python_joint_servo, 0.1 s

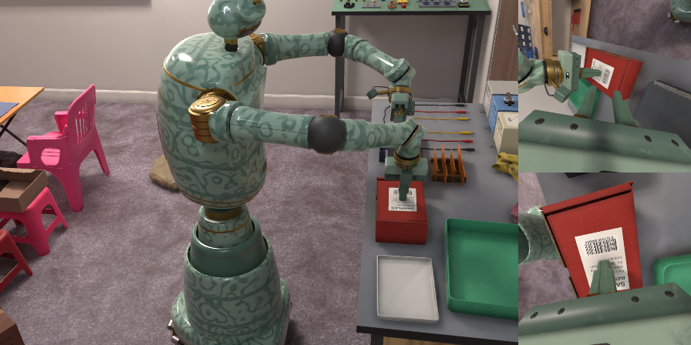R joints 104 21 -115 74 128 -76 -22, 574 -120 87, 0 11 -99, 100 1 0, 0. L joints 95 33 -92 84 139 -60 -127, 556 28 191, 0 -74 -68, 0 68 -74, 30. Torso joints 297. Base. Camera 477 -1497 1030, -19 83 -53, 98 18 -6
right.servo_j([1.818, 0.366, -2.014, 1.283, 2.237, -1.333, -0.383])
right.gripper.move(0.000)
left.servo_j([1.651, 0.573, -1.598, 1.462, 2.425, -1.050, -2.217])
left.gripper.move(0.030)
torso.move(0.297)
base.move(0.000, 0.000, 0.000)

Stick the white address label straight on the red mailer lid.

right.servo_j([1.838, 0.340, -2.015, 1.278, 2.261, -1.345, -0.363])
left.servo_j([1.655, 0.575, -1.595, 1.460, 2.439, -1.067, -2.216])
